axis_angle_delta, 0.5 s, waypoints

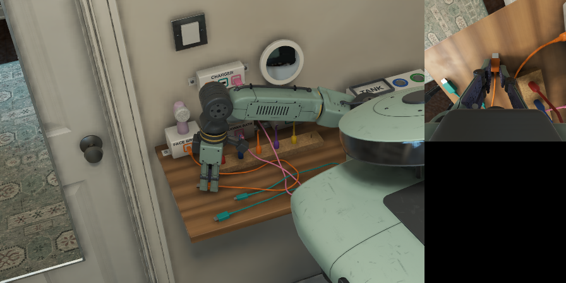R 644 165 22, 7 13 -99, 87 -49 0, 16. Base. Camera -370 500 1012, 73 -26 -63, -40 -91 -9

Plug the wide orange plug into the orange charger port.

position: -0.4 -3.7 12.0; rotation: 0.29 -0.54 -0.79 33.6; gripper: 0.0
base: 0.0 0.0 0.0
